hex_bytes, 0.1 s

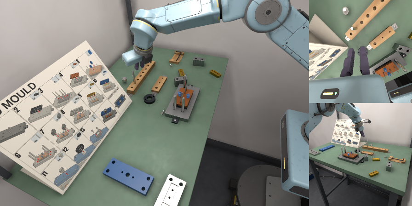R -82 425 635, -21 93 29, 82 0 57, 15. Camera 570, -5 71 70, 100 6 0

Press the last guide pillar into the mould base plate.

88C7DE887800800800CB1
